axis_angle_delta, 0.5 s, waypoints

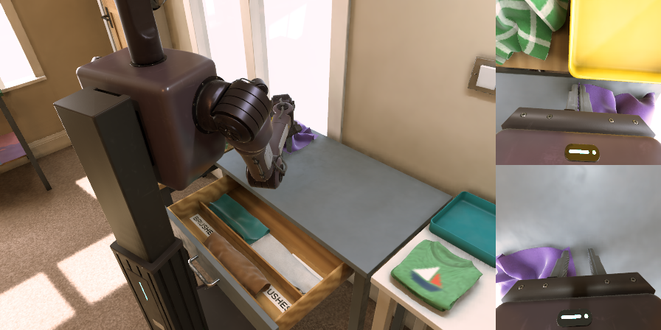R 543 -41 814, 2 -1 -100, -95 31 -3, 36. L 620 104 813, 3 -2 -100, 95 -30 4, 2. Base. Camera -446 -635 1613, 63 50 -59, 56 -82 -10

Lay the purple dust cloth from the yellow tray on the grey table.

right position: -1.8 -0.4 -0.3; rotation: 0.00 1.00 -0.05 0.7; gripper: 3.6
left position: -0.1 0.0 -0.4; rotation: 0.08 0.99 -0.07 0.2; gripper: 0.4
base: 0.0 0.0 0.0
